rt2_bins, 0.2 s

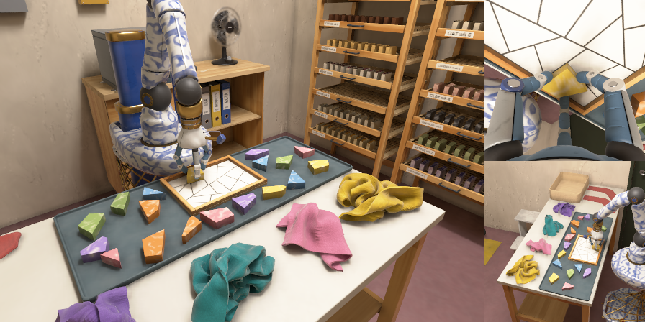R 362 -24 43, 0 0 -100, 18 -98 0, 44, tips 0 -30 146, 25 15 146, -27 16 146. Base. Camera 1124 -415 531, -70 53 -48, 60 80 -1

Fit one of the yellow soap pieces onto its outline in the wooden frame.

0 128 128 128 128 128 128 202 128 127 129 129 128 129 127 129 129 128 128 128
